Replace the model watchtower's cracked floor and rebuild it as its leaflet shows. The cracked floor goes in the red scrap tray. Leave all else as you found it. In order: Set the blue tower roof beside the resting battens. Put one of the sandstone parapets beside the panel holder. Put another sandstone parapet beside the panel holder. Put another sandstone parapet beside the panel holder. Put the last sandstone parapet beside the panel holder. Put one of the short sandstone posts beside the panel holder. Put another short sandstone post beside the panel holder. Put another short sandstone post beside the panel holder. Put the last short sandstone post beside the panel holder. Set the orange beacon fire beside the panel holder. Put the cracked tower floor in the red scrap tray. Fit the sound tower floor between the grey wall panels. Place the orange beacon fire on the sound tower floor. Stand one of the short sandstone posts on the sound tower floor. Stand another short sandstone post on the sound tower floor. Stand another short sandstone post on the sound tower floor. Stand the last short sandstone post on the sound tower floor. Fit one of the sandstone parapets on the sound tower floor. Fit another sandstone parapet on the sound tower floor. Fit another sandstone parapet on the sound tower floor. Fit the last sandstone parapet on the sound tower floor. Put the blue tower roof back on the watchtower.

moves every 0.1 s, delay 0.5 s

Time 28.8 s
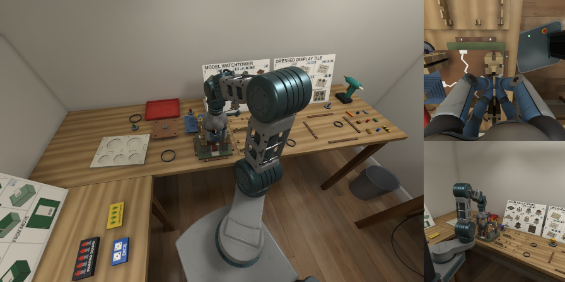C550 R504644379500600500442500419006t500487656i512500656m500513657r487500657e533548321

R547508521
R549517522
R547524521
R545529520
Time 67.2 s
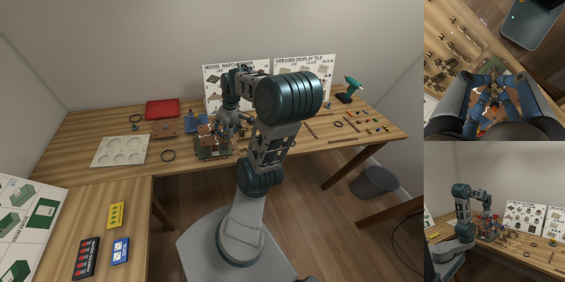C550 R518641381499600500401499483025t500478658i520500658m500522658r478500658e536548318

R500491500
R501483500m500486493
R506484502t500508496i486500493r514500493
R514492504i485500493
R526507508m500485493r515500493
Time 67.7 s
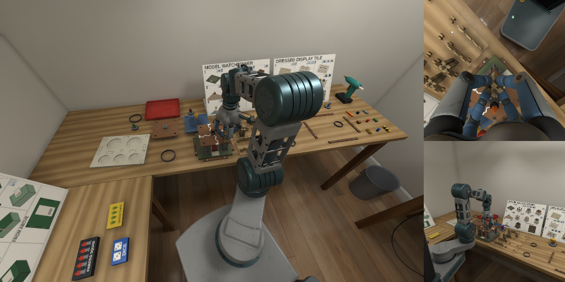C550 R518641381499600500401499483021t500481657i519500658m500520658r480500658e536548317

R536520510
R540530511t500509496i484500492m500484492r516500492
R540534511t500510495i482500491m500482491r518500491
R538535510t500511494i481500490m500481490r518500490
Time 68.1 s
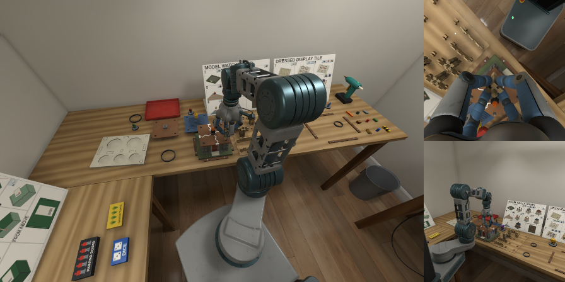C550 R519636382499600500401499483020t500481657i519500657m500520658r480500658e537548316

R533534509
R522529506
R511523503
R504516501
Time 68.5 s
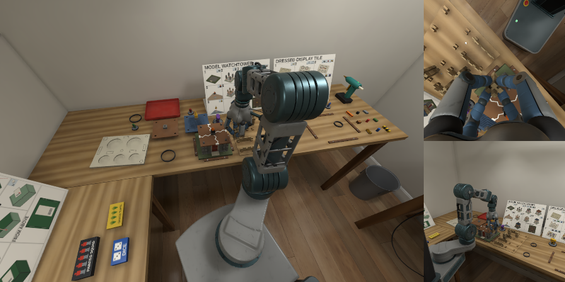C550 R532643386499600500401499483020t500481657i519500657m500520658r480500658e540548320

R501512500
hold
hold
hold
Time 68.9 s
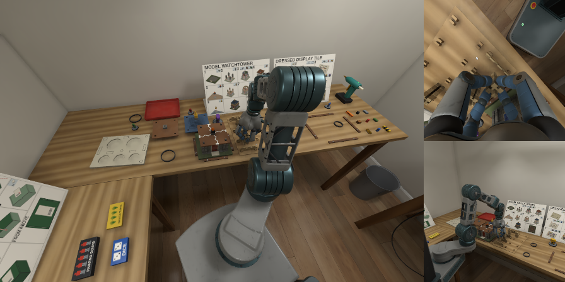C550 R546657389499600499401499483020t500481656i519500657m500520657r480500657e545551330

hold
R500500500t500505498i490500496m500490496r509500496
Rt500501500i500500499m500501500r500500501
Rt500498500i502500500m500502500r498500500
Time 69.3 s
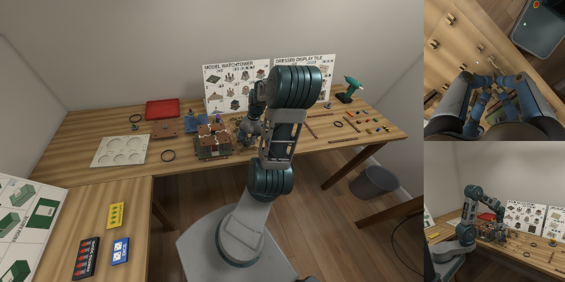C550 R547663389499600500401499483020t500481656i519500657m500520657r480500657e545552334

Rt500496500i504500500m500504500r496500500
Rt500492500i508500500m500507499r493500499
Rt500492500i508500500
Rt500496500i505500500m500504500r496500500
hold
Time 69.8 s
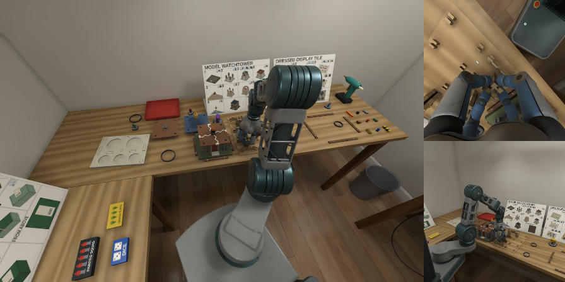C550 R547663389499600500401499483023t500480657i520500658m500521658r479500658e545552334

hold
hold
R500492500i497500499m500497499r502500499
R500482500t500504499i491500497m500491497r508500497
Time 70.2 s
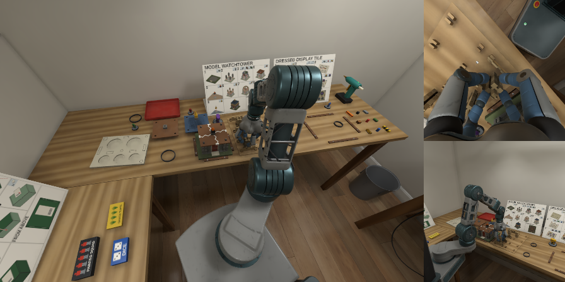C550 R547663389499600500401499483037t500472657i528500658m500528657r472500657e545552334

R500475500t500501500i497500499m500497499r502500499
R498473500t500505498i492500497m500492497r508500497
R488474501t500500501i500500501m500500501r500500501
R477476502t500504499i494500498m500494498r506500498
R465477503t500499501i501500501m500501501r498500501
R457477503t500499501i505500502m500505502r496500502
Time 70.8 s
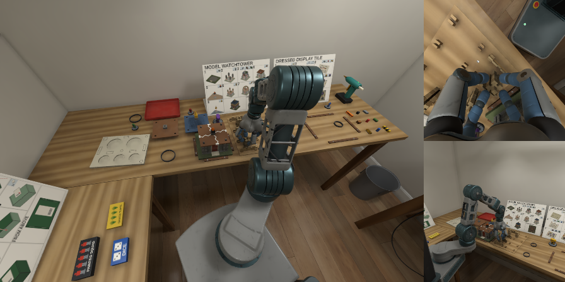C550 R547659389499600500401499483034t500473657i526500657m500526657r474500656e545551331

R453477503
R452479503
R451481504
R451483504499500500500
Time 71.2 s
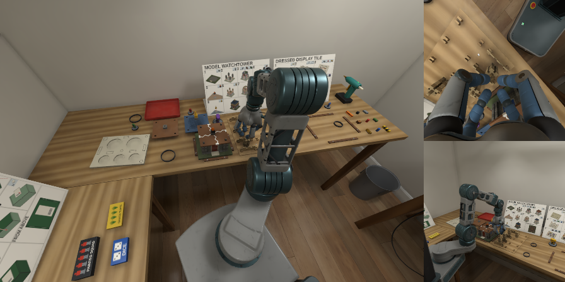C550 R542648390499600500401499483027t500475656i521500656m500521656r478500655e543549326

R456488503
R464494502
R478502502
R490508501
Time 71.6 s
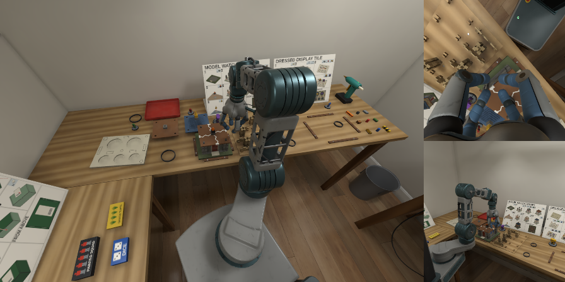C550 R523638391500600500401500483032t500474657i525500657m500525657r475500657e536549324

R498508500
hold
R500500500
R500500500
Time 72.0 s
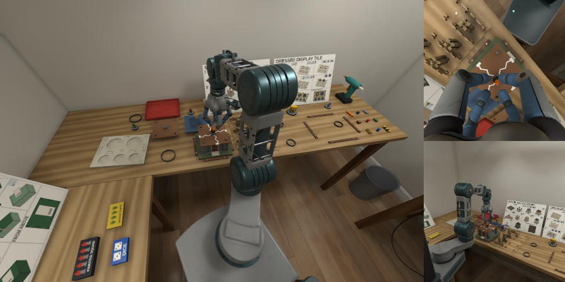C550 R505633392500600500401500483032t500474657i526500657m500526657r475500657e528549327

hold
hold
R500511500t500505500i495500500m500495500r504500500
R500522500
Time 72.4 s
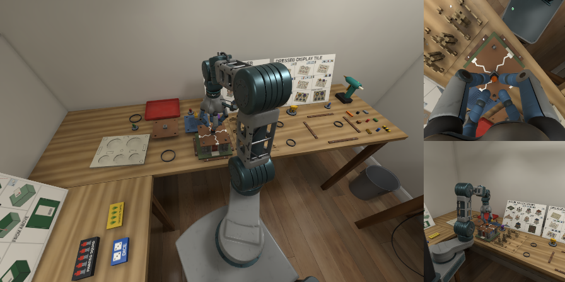C550 R502635393500600500401500483032t500474657i526500657m500526657r475500657e526549328

R500525500t500505500i495500500m500495500r505500500
R501520500501500500500t500505500i495500500m500495500r505500500
R501511500t500505500i495500500m500495500r505500500
Rt500505500i495500500m500495500r505500500
Rt500505500i495500500m500495500r505500500
Rt500502499i497500499m500497499r502500499
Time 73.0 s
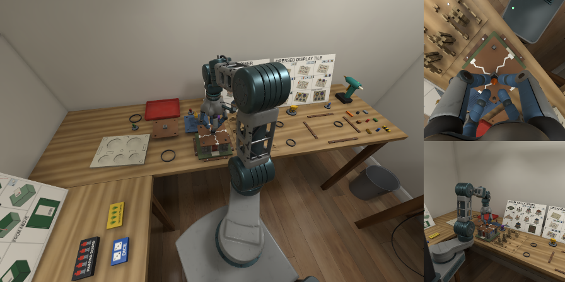C550 R502640393500600499401500483026t500478657i522500658m500523658r477500657e526549330

Rt500505497i492500496m500492496r507500496
Rt500508495i487500493m500487492r512500493
R500499500t500509495i486500492m500485492r514500493
R500491500r513500493
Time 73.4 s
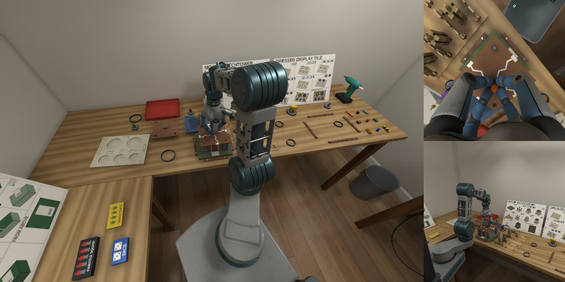C550 R502646393500600500401500483016t500483658i518500658m500518658r482500658e525550331

R501483500i487500493m500486493
R507483500
R516488500
R532496501
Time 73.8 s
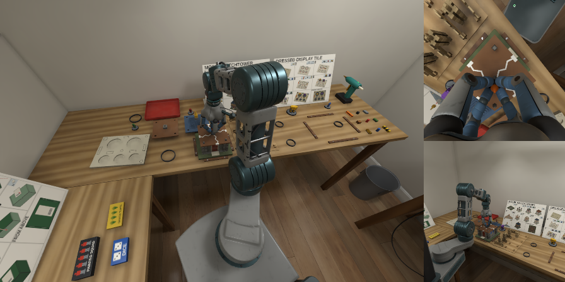C550 R502645393500600500401500483013t500484657i516500658m500517658r484500657e526550331

R545503501e522500497
R553508501
R555511501
R554513501
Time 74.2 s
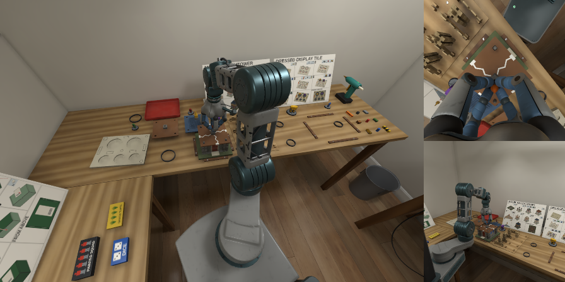C550 R503640393500600501401500483013t500485657i516500657m500517657r484500657e527549329

R553514501500500499500
R553516501
R552517501
R552520501
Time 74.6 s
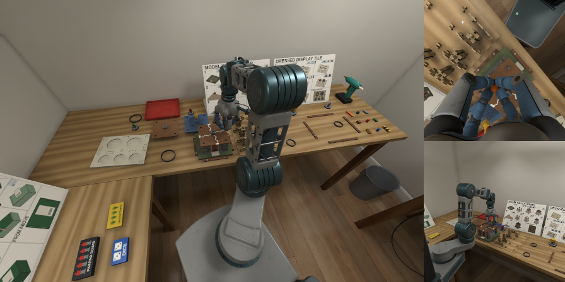C550 R520641393500600500401500483013t500485657i516500657m500517657r484500657e535549327

R551522501
R549526501
R544529501
R531532501
